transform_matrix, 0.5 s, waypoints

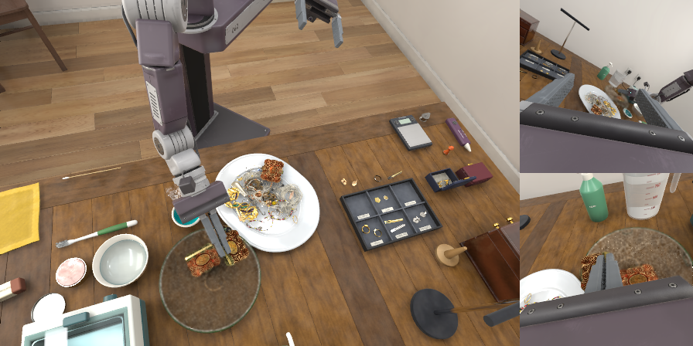R 433 -635 88, 71 -43 -55, -52 -85 -1, 3. L 385 -52 271, 47 -88 -7, -80 -46 39, 110. Camera 538 -773 732, -17 47 -86, 88 47 9
right matrix: 0.466 -0.521 0.715 0.433 -0.299 -0.853 -0.427 -0.635 0.833 -0.015 -0.554 0.088; gripper: 0.003
left matrix: 0.373 -0.803 0.465 0.385 0.121 -0.455 -0.882 -0.052 0.920 0.385 -0.072 0.271; gripper: 0.110

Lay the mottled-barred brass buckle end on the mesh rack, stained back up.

right matrix: 0.430 -0.586 0.687 0.450 -0.313 -0.810 -0.495 -0.718 0.847 -0.002 -0.532 0.069; gripper: 0.000
left matrix: 0.372 -0.803 0.465 0.385 0.123 -0.454 -0.882 -0.052 0.920 0.385 -0.071 0.271
